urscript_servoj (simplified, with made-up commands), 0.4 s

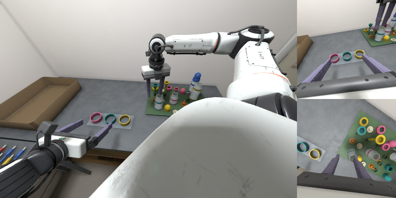R joints 125 77 -125 113 -84 86 -115, 387 -392 145, 0 0 -100, -52 -85 0, 58. L joints 79 35 -99 122 -151 42 -121, 458 -65 132, 48 -66 -57, -81 -59 0, 128. Torso joints 378. Base. Head -47 45. Camera 125 -59 529, 48 -51 -71, -73 -68 0
right: servoj([2.1844, 1.3492, -2.1902, 1.9714, -1.4593, 1.5035, -2.0158])
right: rq_move(140)
left: servoj([1.3728, 0.6088, -1.7247, 2.1342, -2.6353, 0.7384, -2.1197])
left: rq_move(0)
set_torso([0.378])
set_base([0.000, 0.000, 0.0000])
set_head([-0.8223, 0.7935])

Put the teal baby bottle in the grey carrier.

right: servoj([2.1734, 1.4591, -2.1982, 1.9952, -1.5236, 1.5180, -2.0863])
set_base([0.000, 0.000, -0.0002])
set_head([-0.8203, 0.7930])
